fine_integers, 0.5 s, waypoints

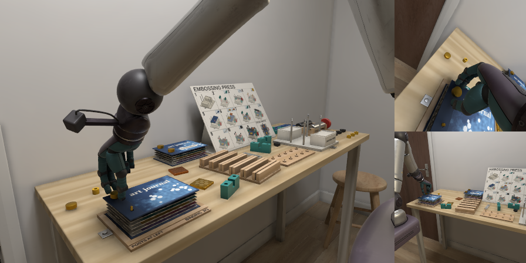R 567 217 69, -1 0 -100, 100 -4 -1, 32, tips 15 23 125, 24 70 125, 6 70 125, -10 40 65, -22 39 59. Base. Camera 83 433 298, 71 -67 -21, -69 -72 -3
56685,21662,6888,-22634,-21704,182,3167,1467,2322,12458,2383,7006,12514,648,6974,12534,-981,4045,6530,-2167,3928,5892,0,0,0

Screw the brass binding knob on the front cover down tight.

56727,21534,6857,-11801,-29107,58,3190,1480,2305,12460,2386,7012,12512,649,7027,12523,-983,3987,6621,-2147,3925,5909,-6,1,0
